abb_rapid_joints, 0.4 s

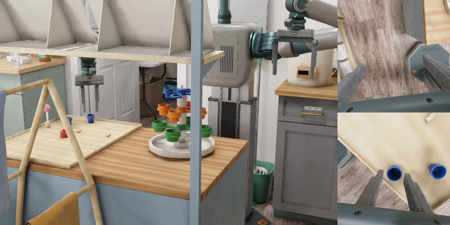R joints 107 83 -113 116 -91 83 -7, 453 -513 72, 0 0 -100, 63 -78 0, 46. L joints 123 72 -94 121 -66 108 -127, 427 399 304, 0 0 -100, 0 -100 0, 128. Torso joints 725. Base. Camera 2226 708 618, -88 -41 -26, -42 91 0
T_ROB_R: MoveAbsJ [106.9,83.4,-113.1,115.6,-91.0,83.3,-6.9], vmax, fine, tool0;
T_ROB_R: g_MoveTo 46.2;
T_ROB_L: MoveAbsJ [122.9,71.6,-93.6,121.4,-66.1,107.7,-126.7], vmax, fine, tool0;
T_ROB_L: g_MoveTo 128.0;
Set_torso [724.6];
Set_base [0.0,0.0,0.0];

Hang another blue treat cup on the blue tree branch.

T_ROB_R: MoveAbsJ [105.4,83.2,-114.3,115.2,-92.2,80.9,-7.0], vmax, fine, tool0;
Set_base [0.1,0.0,0.0];
